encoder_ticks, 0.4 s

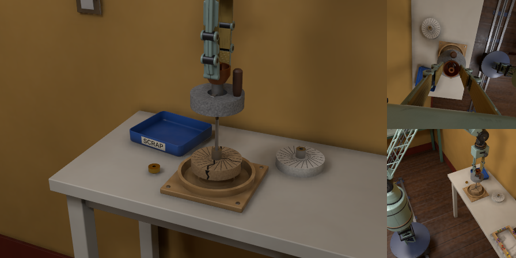R joints 9 33 97 0 50 -99, 800 -123 298, 0 0 -100, -100 0 0, 55. Torso joints 222. Camera -193 -515 661, 82 37 -44, 41 -91 -1
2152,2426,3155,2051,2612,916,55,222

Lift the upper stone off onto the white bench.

2169,2426,3151,2050,2616,901,38,222
